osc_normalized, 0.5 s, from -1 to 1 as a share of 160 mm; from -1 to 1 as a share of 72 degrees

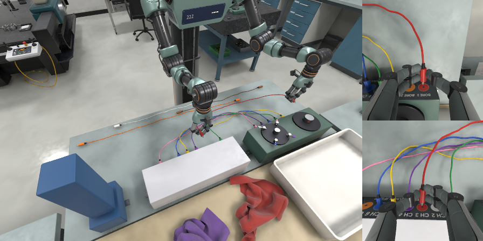R 539 -203 955, 0 0 -100, -7 100 0, 6, tips 0 -13 145, 12 10 146, -12 11 146. L 540 353 957, 0 0 -100, 9 100 0, 7, tips 0 13 145, 12 -11 146, -12 -11 146. Base. Camera 932 -444 1571, -61 23 -76, 38 92 -3

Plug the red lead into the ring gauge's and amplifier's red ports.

[0.008, 0.009, -0.003, 0.000, 0.000, 0.000, 1.00, 0.000, 0.000, 0.000, 0.000, 0.000, 0.000, 0.000, 0.000, 0.000, 0.008, 0.009, -0.008, 0.000, 0.000, 0.000, 1.00, 0.000, 0.000, 0.000, 0.000, 0.000, 0.000, 0.000, 0.000, 0.000, 0.000, 0.000, 0.000]
